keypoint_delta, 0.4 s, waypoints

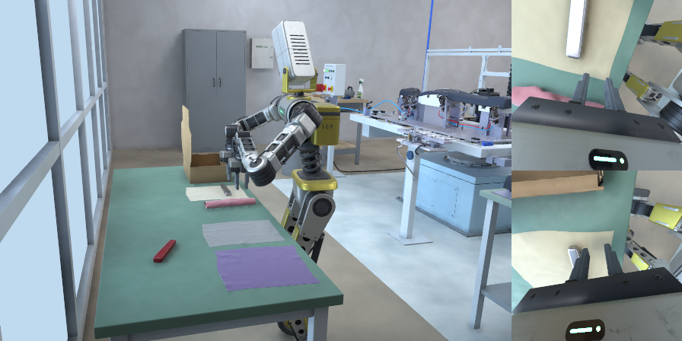R -95 534 1979, 2 100 -9, 91 1 41, 28. L -51 530 1817, -3 99 10, 96 0 26, 28. Base. Camera 580, 0 25 97, 100 -2 0

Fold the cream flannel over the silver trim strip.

R513527507497501505502500491 L508531514500500500500500500 B500500500
